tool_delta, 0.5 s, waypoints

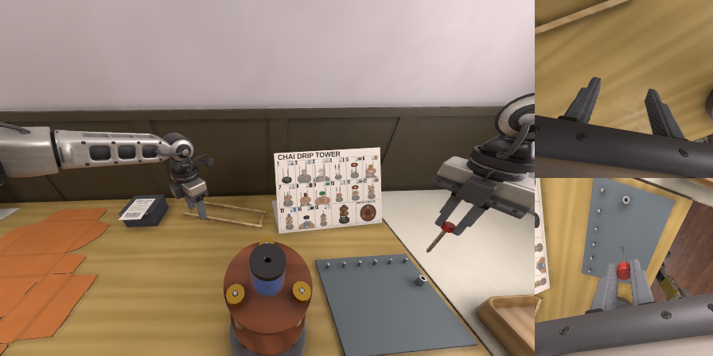R 362 267 246, 0 100 0, 54 0 -84, 17. L -219 383 409, 0 100 0, 74 0 -67, 58. Base. Camera 545, 0 54 84, 100 0 0

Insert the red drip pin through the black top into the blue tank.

R324439422500499499493 L500500500
